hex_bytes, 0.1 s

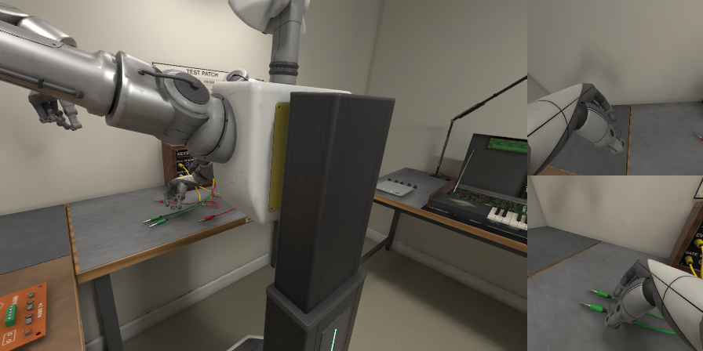R -318 400 772, -32 86 -40, -80 -3 59, 5, tips 17 36 122, 18 66 124, 7 47 80, -11 43 71. L -532 116 660, 9 97 24, 93 0 -36, 5, tips 17 -35 122, 18 -66 124, 7 -47 80, -11 -43 71. Base. Camera 451, 2 32 95, 100 -6 0

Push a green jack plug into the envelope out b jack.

8247F88A07BF7CB7E5F3C8008008008008008008008008008008008007F97FE800800800800F45800800800800800800800800800800800800800800800
